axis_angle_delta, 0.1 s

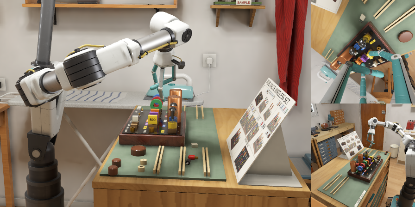R 520 -71 207, 0 44 -90, -95 -27 -13, 58, tips 0 54 154, 23 13 199, -23 13 199. Base. Camera 610 -1574 527, -8 97 -23, 100 9 1

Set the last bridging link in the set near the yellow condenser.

position: 6.3 -2.5 -0.9; rotation: 0.18 -0.40 0.90 30.9; gripper: 5.8; thumb: 0.0 0.0 0.0; index: 0.0 0.0 0.0; middle: 0.0 0.0 0.0
base: 0.0 0.0 0.0
